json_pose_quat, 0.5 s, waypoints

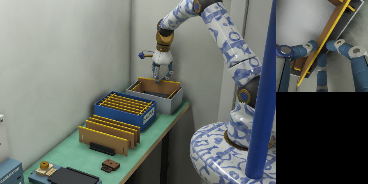R 614 -132 101, 14 -4 -99, 39 -92 9, 19, tips 0 -17 147, 15 9 147, -16 9 147. Base. Camera -520 1029 808, 67 -61 -43, -67 -74 2
{"arm": {"position": [0.614, -0.132, 0.101], "rotation": [0.031, 0.977, 0.202, 0.064], "gripper": 0.019, "thumb": [0.000, -0.017, 0.147], "index": [0.015, 0.009, 0.147], "middle": [-0.016, 0.009, 0.147]}, "base": [0.000, 0.000, 0.000]}

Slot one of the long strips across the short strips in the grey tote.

{"arm": {"position": [0.611, -0.132, 0.101], "rotation": [0.032, 0.977, 0.202, 0.063], "gripper": 0.007, "thumb": [0.000, -0.011, 0.147], "index": [0.010, 0.006, 0.147], "middle": [-0.011, 0.006, 0.146]}}
